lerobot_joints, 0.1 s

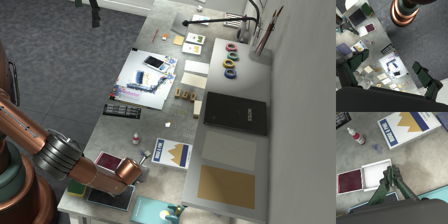R joints 54 86 -107 89 7 14 -111, 540 -499 30, 45 33 -83, 60 -80 0, 1. L joints 115 26 -56 81 113 -111 88, 502 -95 569, 0 0 -100, 0 100 0, 138. Torso joints 434. Camera 37 -1219 1355, 44 53 -73, 83 -54 11
{"right_j1.pos": 54.0, "right_j2.pos": 85.9, "right_j3.pos": -107.5, "right_j4.pos": 89.3, "right_j5.pos": 6.8, "right_j6.pos": 14.2, "right_j7.pos": -111.4, "right_grip.pos": 1, "left_j1.pos": 115.3, "left_j2.pos": 26.3, "left_j3.pos": -56.1, "left_j4.pos": 80.9, "left_j5.pos": 112.7, "left_j6.pos": -111.0, "left_j7.pos": 87.7, "left_grip.pos": 100, "t1.pos": 433.8}

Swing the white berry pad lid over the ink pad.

{"right_j1.pos": 51.0, "right_j2.pos": 87.9, "right_j3.pos": -102.9, "right_j4.pos": 94.5, "right_j5.pos": 5.6, "right_j6.pos": 6.9, "right_j7.pos": -114.1, "right_grip.pos": 0, "left_j1.pos": 115.3, "left_j2.pos": 26.3, "left_j3.pos": -56.1, "left_j4.pos": 81.0, "left_j5.pos": 112.7, "left_j6.pos": -111.0, "left_j7.pos": 87.8, "left_grip.pos": 100, "t1.pos": 433.8}
